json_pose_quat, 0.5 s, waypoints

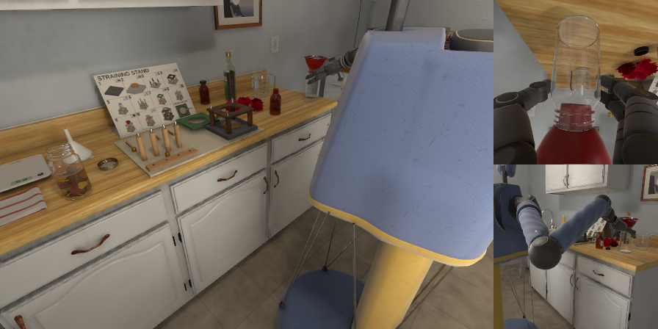R 486 -728 1067, 84 -11 -53, 14 99 1, 77, tips 0 -51 176, 15 49 178, -15 48 178. Base. Camera -37 776 1426, 48 -71 -52, -84 -54 -2
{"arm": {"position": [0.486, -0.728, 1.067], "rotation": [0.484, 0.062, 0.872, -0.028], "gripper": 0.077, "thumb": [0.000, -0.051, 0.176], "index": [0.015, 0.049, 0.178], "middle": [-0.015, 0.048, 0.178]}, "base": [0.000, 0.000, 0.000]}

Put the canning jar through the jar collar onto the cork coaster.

{"arm": {"position": [0.509, -0.659, 1.157], "rotation": [0.484, -0.053, 0.873, 0.037], "gripper": 0.062, "thumb": [0.000, -0.014, 0.168], "index": [0.015, 0.019, 0.172], "middle": [-0.015, 0.017, 0.172]}}
